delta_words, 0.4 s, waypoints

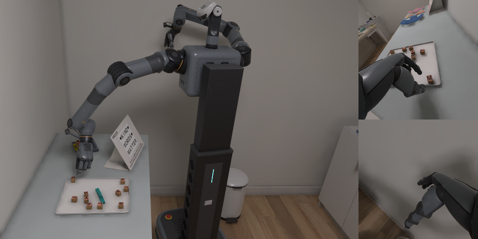R -30 408 1979, 0 100 0, -32 0 95, 96, tips 17 -13 122, 29 106 123, 6 107 125, -18 107 121. L -423 895 1245, -28 96 -10, -51 -6 86, 16, tips 17 -24 123, 26 -69 125, 6 -44 75, -13 -40 67. Base. Camera 959, 4 42 91, 100 -8 0

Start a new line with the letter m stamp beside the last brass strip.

R right 0 L left 15 down 17 near 17 open 1t499500500i500499500m500500500r500500500 B500500500
